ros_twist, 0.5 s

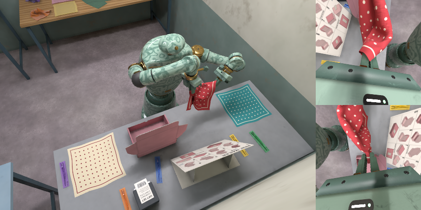R 493 -26 1193, 11 17 -98, 97 20 14, 11. L 460 163 1098, 15 -64 -75, -97 3 -22, 2. Base. Camera 1017 -471 2039, -50 22 -84, 39 92 1

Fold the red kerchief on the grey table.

right_twist: {linear: {x: -0.002, y: -0.033, z: -0.063}, angular: {x: 0.11, y: 0.09, z: -0.10}}
right_gripper: {position: 0.006}
left_twist: {linear: {x: 0.021, y: 0.013, z: 0.120}, angular: {x: 0.41, y: -0.25, z: 0.17}}
left_gripper: {position: 0.000}
cmd_vel: {linear: {x: 0.000, y: 0.000}, angular: {z: 0.000}}
